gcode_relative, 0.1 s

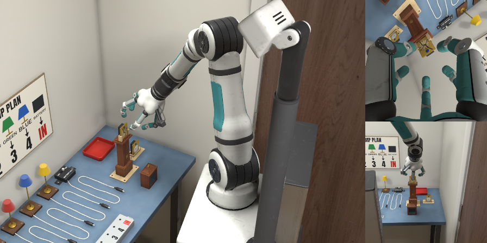R 465 -323 283, 56 -4 -83, 81 -20 55, 68, tips 0 -42 146, 41 -13 147, 24 34 147, -25 34 147, -41 -14 147. Base. Camera -102 1182 1501, 20 -77 -61, -96 -27 2

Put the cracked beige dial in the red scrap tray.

G91 G1 X5.7 Y-2.2 Z-0.6 A0.0 B0.0 C0.0 S62.6
M100 (thumb) 0.0 -1.6 0.0
M100 (index) 2.0 -0.6 0.0
M100 (little) -2.0 -0.7 0.0
